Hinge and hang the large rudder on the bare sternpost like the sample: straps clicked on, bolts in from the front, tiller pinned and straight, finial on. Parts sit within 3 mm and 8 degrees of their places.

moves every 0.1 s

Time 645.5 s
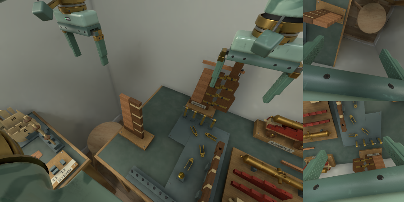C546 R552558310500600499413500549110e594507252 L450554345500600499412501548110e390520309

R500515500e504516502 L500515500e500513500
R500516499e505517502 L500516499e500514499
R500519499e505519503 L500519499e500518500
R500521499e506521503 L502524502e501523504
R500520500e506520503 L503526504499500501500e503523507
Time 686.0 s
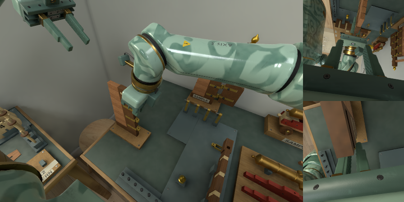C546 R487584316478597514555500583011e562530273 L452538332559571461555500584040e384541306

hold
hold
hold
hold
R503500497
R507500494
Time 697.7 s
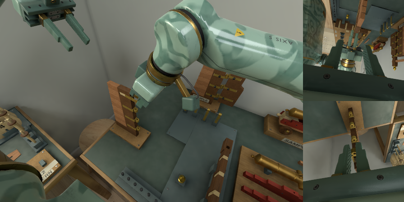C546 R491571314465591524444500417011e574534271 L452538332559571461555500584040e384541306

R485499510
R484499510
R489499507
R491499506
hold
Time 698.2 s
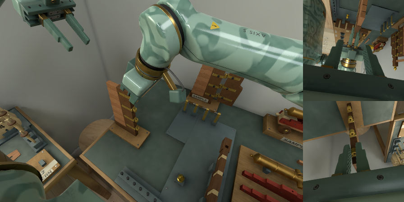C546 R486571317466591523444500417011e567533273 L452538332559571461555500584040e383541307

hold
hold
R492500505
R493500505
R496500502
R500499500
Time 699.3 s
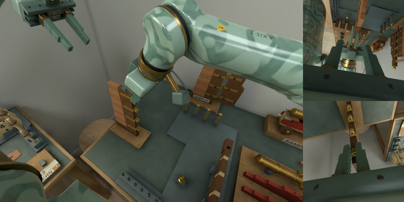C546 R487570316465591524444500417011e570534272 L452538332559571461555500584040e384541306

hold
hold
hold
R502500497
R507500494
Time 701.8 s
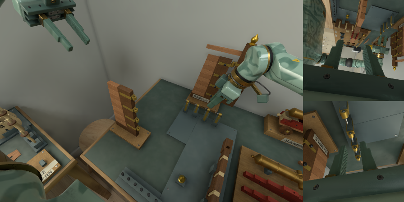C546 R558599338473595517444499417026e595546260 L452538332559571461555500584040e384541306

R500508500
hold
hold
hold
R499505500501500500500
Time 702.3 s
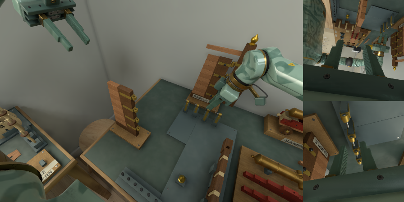C546 R558601338474595517444500417026e595548260 L452538332559571461555500584040e384541306

R499510501
R500513501
R500511500
R500507499
R500503499
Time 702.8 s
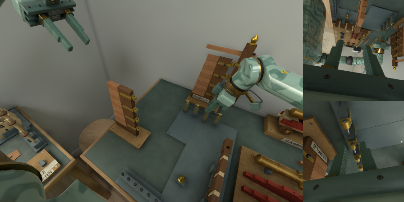C546 R558606338474595518444500417026e595551260 L452538332559571461555500584040e384541306

R500501500
hold
hold
R500499499501500500474
hold
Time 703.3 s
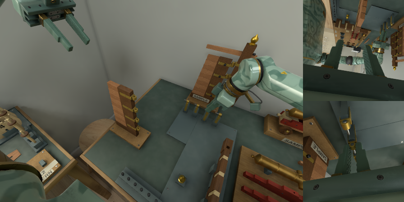C546 R558607338474595519444501417011e595551260 L452538332559571461555500584040e384541306

R500499500500500500500
hold
hold
hold
R500491499
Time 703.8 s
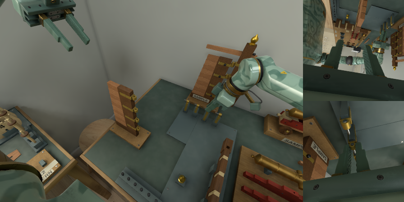C546 R558607339474595518444501417010e595551260 L452538332559571461555500584040e384541306

R500482499
R500474499
R500472499
R500474499
R499478499
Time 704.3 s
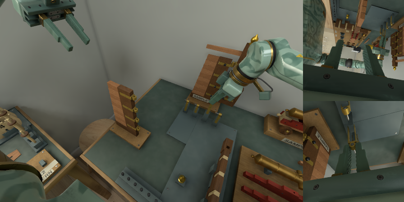C546 R558594338474595518444501417010e596544260 L452538332559571461555500584040e384541306

R499483498500499500500
R498486495500498500500
R496488487500493500500
R493488477500488500500
R490490465500482500500
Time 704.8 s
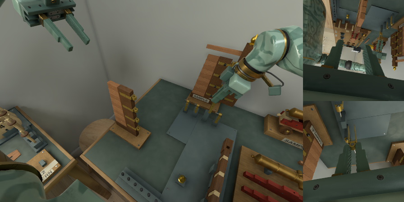C546 R555587331472595515455501411010e598540258 L452538332559571461555500584040e384541306

R487492455499477500500
R484494448499473500500
R484496446499471500500
R484498445499471500500
R484498445499471500500
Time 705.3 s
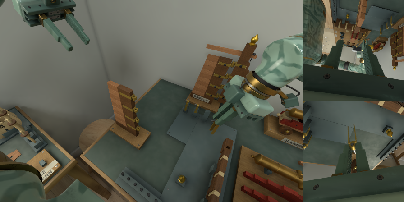C546 R547585305469595501502501400010e608538248 L452538332559571461555500584040e384541306

R484498444499471500500
R485498445499471500500
R485497445499471500500
R485497445499471500500
R485497445499471500500
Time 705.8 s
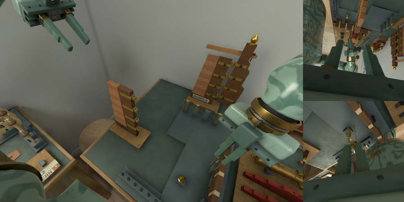C546 R539584276473595485552501414010e612536243 L452538332559571461555500584040e384541306

R485498446499471500500
R487501451500473500500
R488504457499477500500
R491507467499483500500
R494509478499489500500
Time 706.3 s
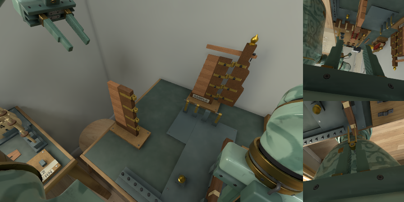C546 R533586255482595476581500441010e611535244 L452538332559571461555500584040e384541306

R497509489500494501500
R499507496
R500504499
hold
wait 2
R499501500
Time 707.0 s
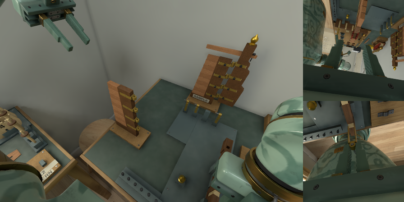C546 R533589253482595475583501444010e611537244 L452538332559571461555500584040e384541306

R499503500499500500500
R499506499
R500507499
R500506499
R500505500
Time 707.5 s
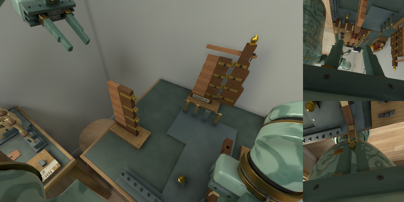C546 R533592253482595474583500444010e611539245 L452538332559571461555500584040e384541306

hold
hold
hold
R500506499
R500512499
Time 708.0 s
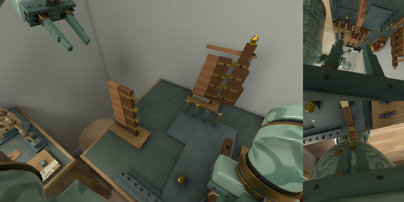C546 R533593253482595474583500444010e611540245 L452538332559571461555500584040e384541306

R500516499
R500518500
R500520500
R500519500
R499518499
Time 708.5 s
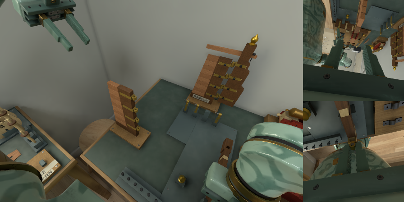C546 R533602253482595474583500444010e611546245 L452538332559571461555500584040e384541306

R499516499
R500512500
R500511500500500501500
R500510500
hold
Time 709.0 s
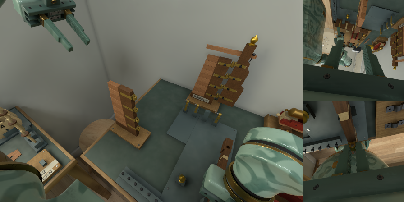C546 R533606254481595474583501444010e611547245 L452538333559571461555500584040e384541307

hold
R500505500
R500501500501500500516
R500500500
hold
hold
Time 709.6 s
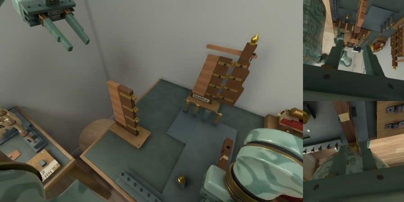C546 R533606253481595474583501444026e611547245 L452538332559571461555500584040e384541306

R500498499
R500494500
R500488501
R500483506500503500500
R500480513500506499500
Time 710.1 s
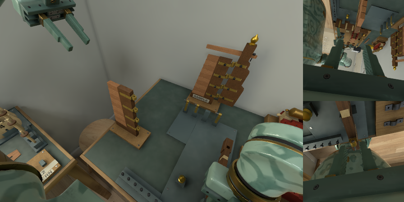C546 R533601254481595475582501443026e611545245 L452538332559571461555500584040e384541306

R501481526500512499500
R501486537500518500500
R502492547500522500500
R502496554500525500500
R502499557500527500500
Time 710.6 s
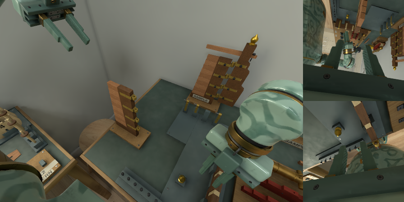C546 R533595272475595480563500423026e609543247 L452538332559571461555500584040e384541306

R502499558501527500500
R503499558501527500500
R503499558501527500500
R503499558501527500500
R503499559501527499500
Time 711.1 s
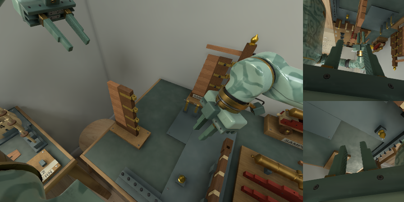C546 R535594305469595495515500401026e602544255 L452538332559571461555500584040e384541306

R503499559501527499500
R503499558501528500500
R503499558501528500500
R504499558501527499500
R504502553501524499500
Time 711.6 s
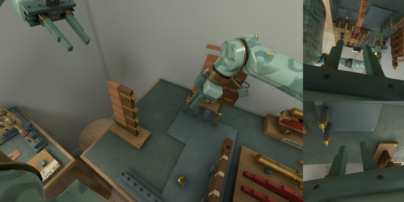C546 R537593336470595510467499406026e586544266 L452538332559571461555500584040e384541306

R503507545502521499500
R503512532502515499500
R502514521501510500500
R501514510501505500500
R500511503
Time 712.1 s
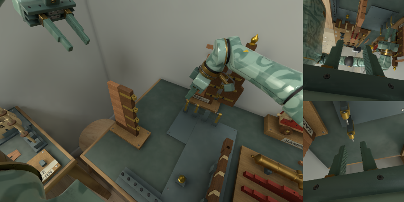C546 R539599351474595517445500417026e572547272 L452538332559571461555500584040e384541306

R500506500
hold
hold
hold
R500505500500501500500
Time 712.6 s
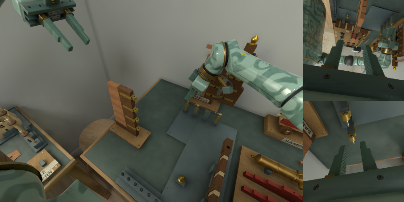C546 R539601351474595518445501417026e573548271 L452538332559571461555500584040e384541306

R500511500
R500514500
R500512500
R500508499
R500504499
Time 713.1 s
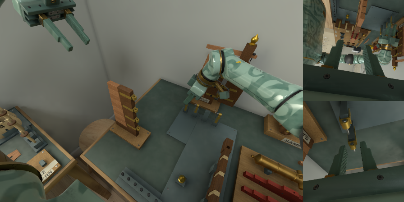C546 R538607351474595518444501417026e572551271 L452538332559571461555500584040e384541306

hold
hold
R500499500500500501474
hold
hold
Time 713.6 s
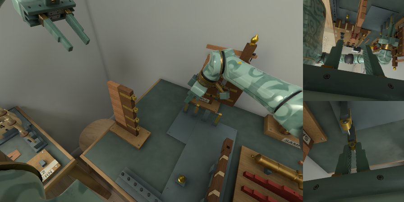C546 R539607351474595518444500417010e572552271 L452538332559571461555500584040e384541306

hold
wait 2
R500492499
R500484499
R500477500
R500475500
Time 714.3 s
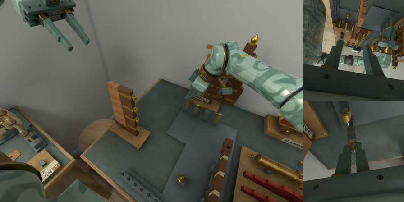C546 R539600351474595518444500417010e572549272 L452538332559571461555500584040e384541306

R500477499
R500481499
R500484497500499500500
R499487493500497500500
R500487483500491500500
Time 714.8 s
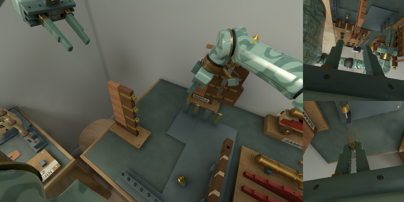C546 R538591349473595517447500415010e574543271 L452538332559571461555500584040e384541306

R500487471500485500500
R501489457499478500500
R501493447499473500500
R500495441499469500500
R500497438499468500500
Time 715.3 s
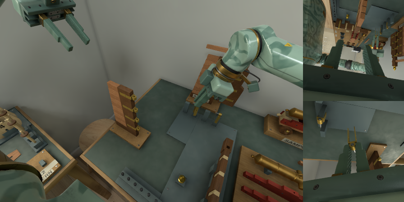C546 R538587328469595507483501402010e592540262 L452538332559571461555500584040e384541306

R501497437499467500500
R502497437499468500500
R502497438499468500500
R502497437499467500500
R502497438499467500500
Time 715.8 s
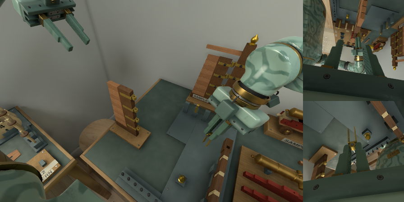C546 R539586296471595489539501408010e606538251 L452538332559571461555500584040e384541306

R502497439499468500500
R502499442499470500500
R502502447499472500500
R502506459499478500500
R501509472499485500500
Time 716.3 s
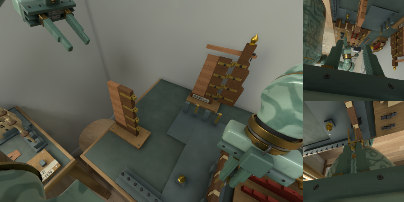C546 R540587269480595476579501438010e612536243 L452538332559571461555500584040e384541307

R501510485499492500500
R500508494
R500505498
hold
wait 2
R500501501
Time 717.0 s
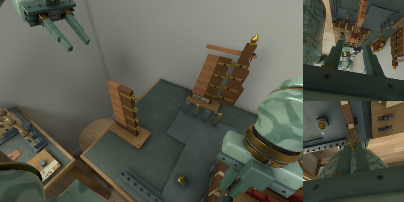C546 R540590265482595474583500444010e612537243 L452538332559571461555500584040e384541306

R500503501500499500500
R500506501
R500507500
R500507500
R500506499
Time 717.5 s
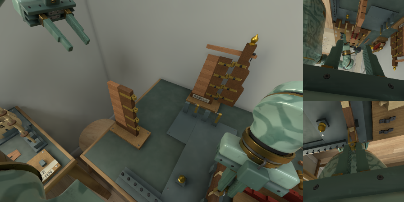C546 R540593265482595474583500445010e612539243 L452538332559571461555500584040e384541306

hold
hold
hold
R500507500
R500514500
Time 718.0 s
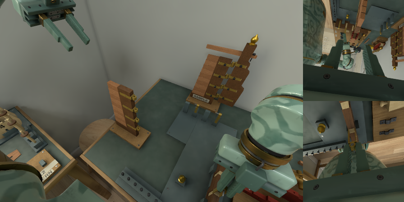C546 R540595265482595474583500445010e612540243 L452538332559571461555500584040e384541306

R500519500
R500521499
R500521499
R500519500
R500513500
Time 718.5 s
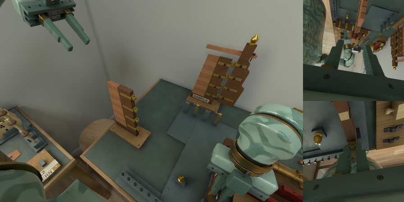C546 R540605265482595473583500445010e612546244 L452538332559571461555500584040e384541306

R500510500
hold
hold
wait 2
R500505500
R500500500501500500516
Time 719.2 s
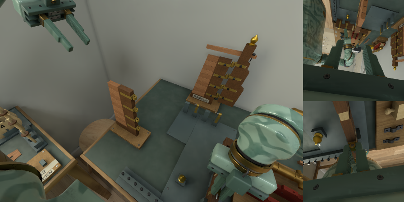C546 R540605265482595474583500445010e612546244 L452538333559571461555500584040e384541307

hold
R499499500
hold
hold
R500495500
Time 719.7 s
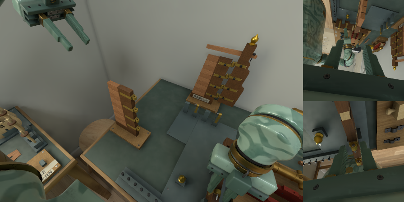C546 R540605265482595474583501445026e612546243 L452538332559571461555500584040e384541306

R501489500
R502483504500503500500
R504480509499507500500
R507481519500513500500
R510485528500519500500
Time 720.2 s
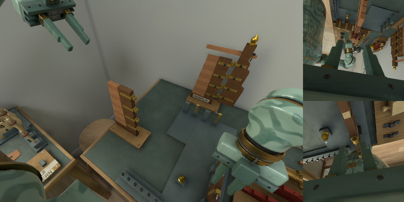C546 R542597269480595476577501437026e613542242 L452538332559571461555500584040e384541306

R513491537500525500500
R516496542500529500500
R518498545500531500500
R518499546501532500500
R518499547501532500500
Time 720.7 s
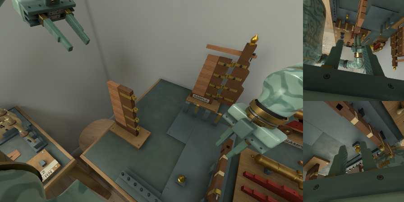C546 R550594291470595489536500407026e613543242 L452538332559571461555500584040e384541306

R518499547501532500500
R518499546500531499500
R518498546500531499500
R519498547501532499500
R519499546501531499500
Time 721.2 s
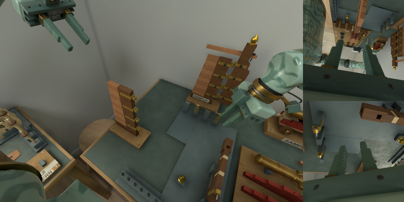C546 R560593316469595506480500402026e609545248 L452538332559571461555500584040e384541306

R517503541501528500500
R514507534501523500500
R510512524501516499500
R506514515501510499500
R502513507501505499500
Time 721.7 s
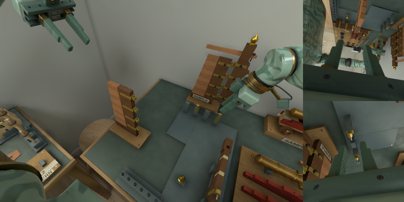C546 R567597331474595516447500415026e603548253 L452538332559571461555500584040e384541306

R501510502501502500500
R500505500
hold
hold
hold
R499506499
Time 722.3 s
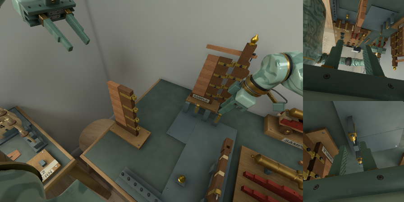C546 R567601332474595518444501417026e603549253 L452538332559571461555500584040e384541306

R499511499
R499514499
R500513499
R500509499
hold
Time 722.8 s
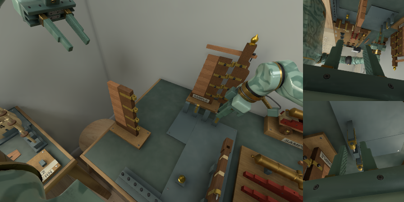C546 R567607332474595518445501417026e603553253 L452538332559571461555500584040e384541306

R500500500
R500499500500500500474
hold
hold
hold
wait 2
